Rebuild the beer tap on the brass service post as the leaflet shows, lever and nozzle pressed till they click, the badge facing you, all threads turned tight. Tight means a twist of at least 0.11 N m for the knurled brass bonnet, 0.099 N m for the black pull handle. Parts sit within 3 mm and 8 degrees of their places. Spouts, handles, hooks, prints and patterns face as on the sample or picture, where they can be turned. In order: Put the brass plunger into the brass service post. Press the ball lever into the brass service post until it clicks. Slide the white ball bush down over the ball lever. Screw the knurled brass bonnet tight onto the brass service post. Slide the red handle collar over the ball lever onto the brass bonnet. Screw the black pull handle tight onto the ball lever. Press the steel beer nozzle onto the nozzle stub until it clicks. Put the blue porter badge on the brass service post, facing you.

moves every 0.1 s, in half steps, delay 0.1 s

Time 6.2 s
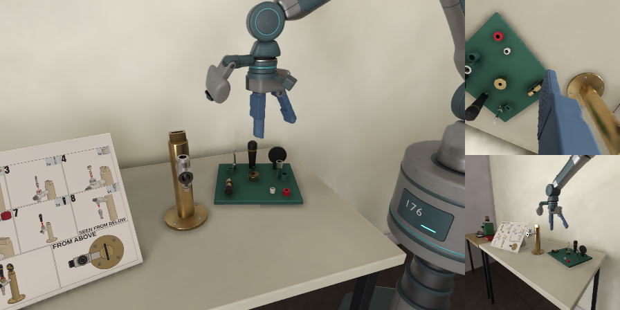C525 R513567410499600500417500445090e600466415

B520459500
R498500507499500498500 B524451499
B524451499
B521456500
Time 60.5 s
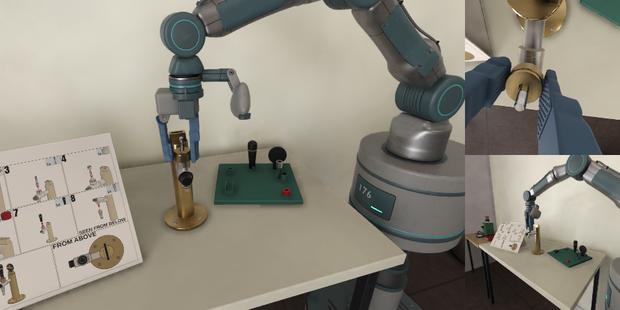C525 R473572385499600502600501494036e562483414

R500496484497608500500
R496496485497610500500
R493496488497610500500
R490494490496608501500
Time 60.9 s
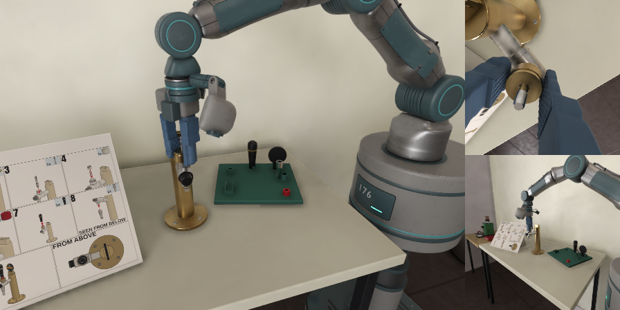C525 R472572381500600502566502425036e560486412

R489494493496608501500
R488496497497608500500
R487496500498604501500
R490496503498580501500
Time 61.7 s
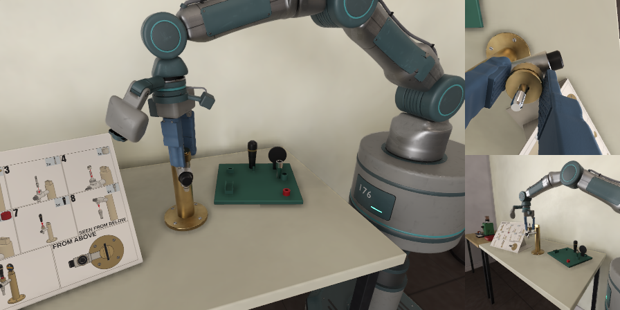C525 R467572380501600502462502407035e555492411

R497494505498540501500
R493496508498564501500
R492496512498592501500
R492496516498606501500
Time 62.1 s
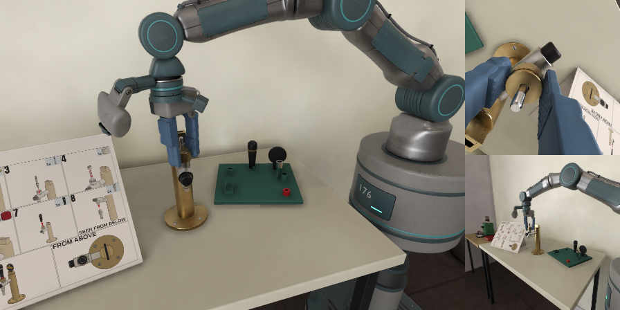C525 R465572382502600501425502434035e554494411

R495496519498608501500
R498494520498608501500
R502496522500608500500
R506496521500608500500
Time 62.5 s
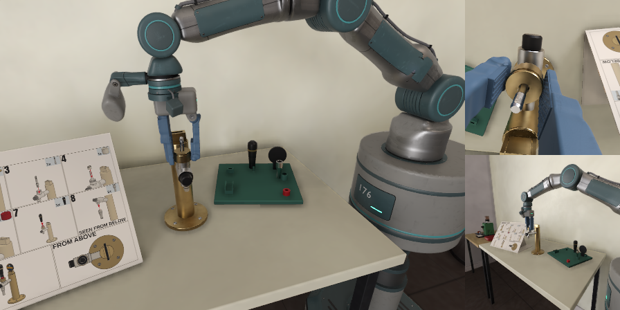C525 R464572385502600500400502507036e554494413

R509496521500608500500
R512494518500608500500
R515494516500600500500
R512494511500562500500
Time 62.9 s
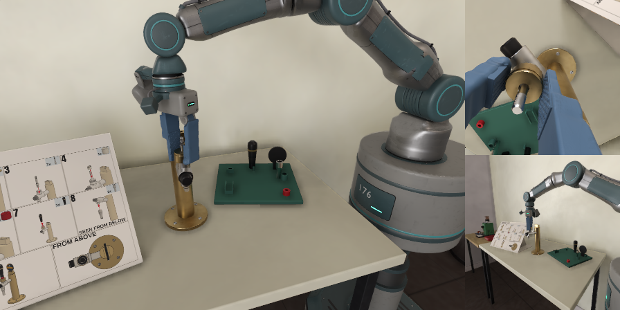C525 R465572388500600499434501575036e556490415

R508494507500524497500
hold
hold
R503496500500500500500
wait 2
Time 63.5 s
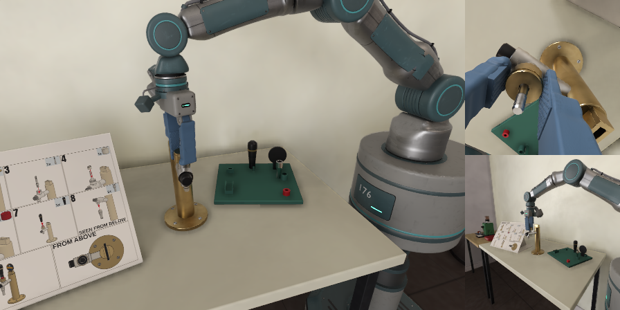C525 R466572388500600499442501582036e556490415

hold
R504498502500500500510
R504496502500500500509
R505496503500498500500
hold
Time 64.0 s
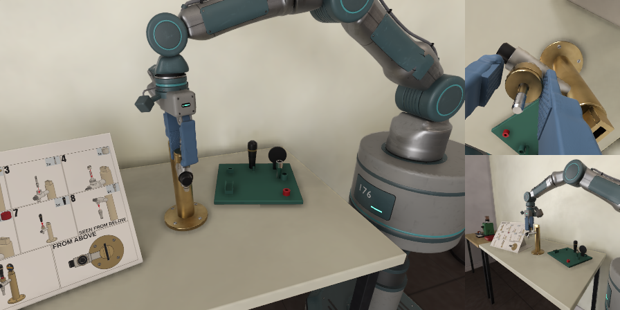C525 R466572388500600499442501581045e556489416

R503498500500496500500
R498498497500464500500
R491498492501420502500
R490496487501394502500
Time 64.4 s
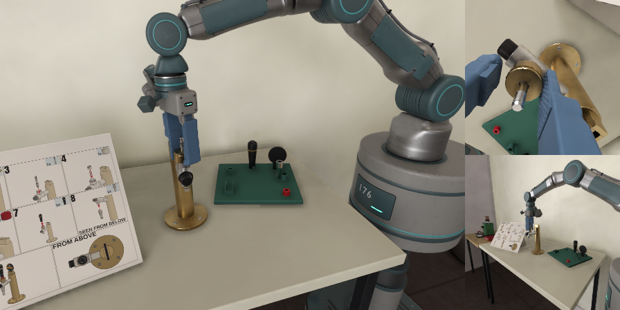C525 R465572388501600499422501562045e555491415

R493496485501388502500
R499498483501388502500
R502496480500388503500
R507496479500388503500
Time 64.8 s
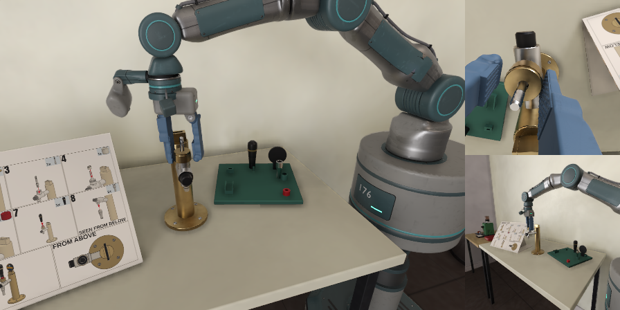C525 R464572384500600500401501485045e554494413

R511498481498388501500
R514498486500390500500
R516498488500390500500
R518496491498388501500
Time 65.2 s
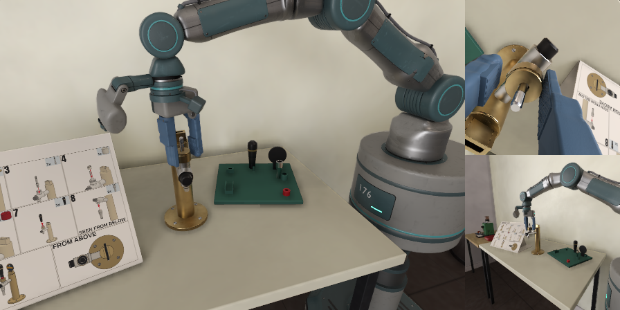C525 R466572381500600501443501418045e555493411

R522496493498388501500
R524496498501388502500
R521498501501388502500
R521498507500390500500
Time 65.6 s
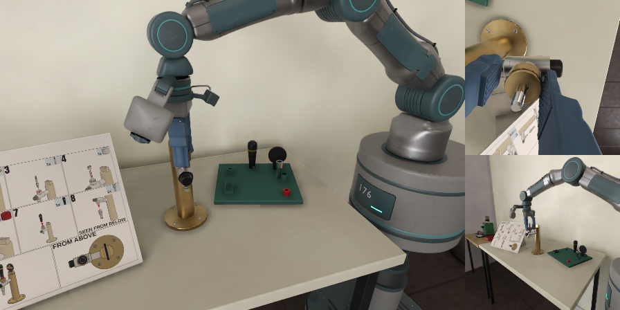C525 R470572380499600501522501402045e558488411

R519498511500390500500
R518496513500388500500
R517498515500388500500
R511498517500388500500
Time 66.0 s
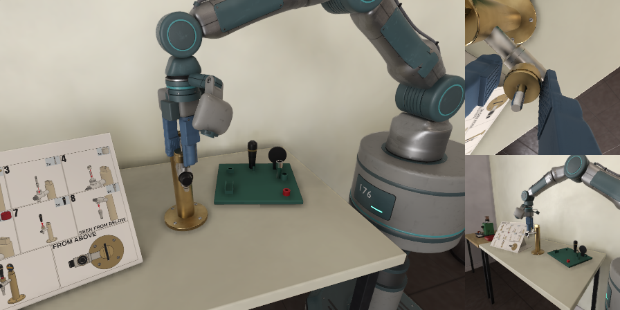C525 R473572382500600500586500449045e561484413

R508496519501388502500
R503498520501388502500
R501496520501390502500
R495498519503390500500
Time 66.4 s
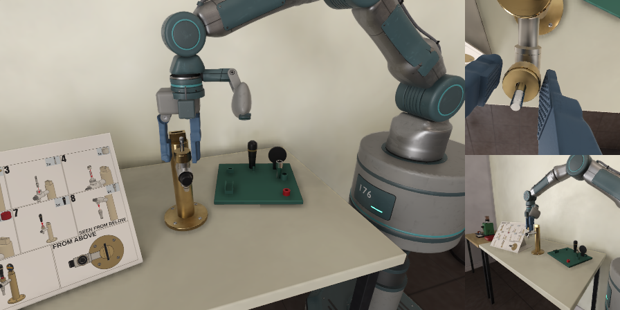C525 R474572386500600499596501527045e562483415

R492496519501388502500
R490498516500388500500
R487498513501388502497
R485498507501388502500
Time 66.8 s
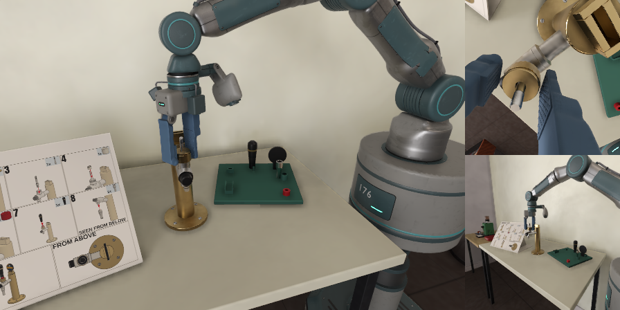C525 R471572389500600499546500589043e560484416

R486498501501392502485
R489496499501426502500
R497496502501468502500
hold
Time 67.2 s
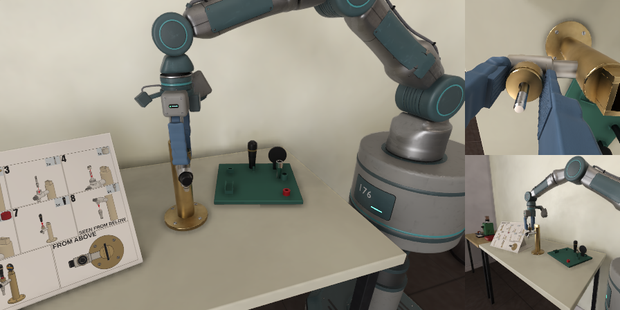C525 R468572389501600500493500600036e558487416

hold
R502496503501502502490
hold
hold
